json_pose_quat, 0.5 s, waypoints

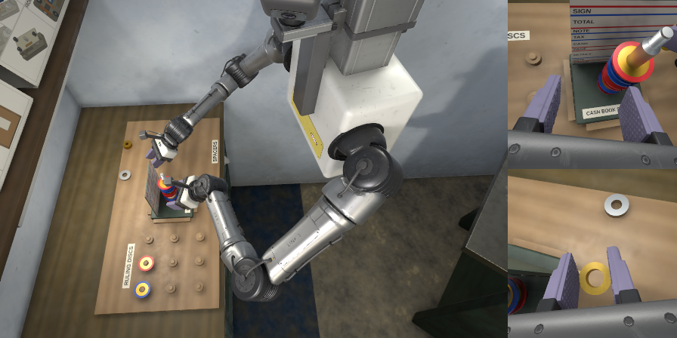R 556 -264 959, 75 12 -65, 16 -99 0, 33. L 491 -56 1022, 67 -37 -64, -49 -87 0, 65. Base. Camera 391 515 2068, -15 -49 -86, -95 30 -1
{"right": {"position": [0.556, -0.264, 0.959], "rotation": [0.034, -0.905, -0.071, -0.419], "gripper": 0.033}, "left": {"position": [0.491, -0.056, 1.022], "rotation": [0.106, 0.876, -0.229, 0.411], "gripper": 0.065}, "base": [0.000, 0.000, 0.000]}

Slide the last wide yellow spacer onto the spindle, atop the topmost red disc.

{"right": {"position": [0.531, -0.242, 1.053], "rotation": [0.002, -0.906, -0.007, -0.423], "gripper": 0.027}, "left": {"position": [0.580, 0.052, 0.986], "rotation": [0.081, 0.889, -0.176, 0.416], "gripper": 0.069}}
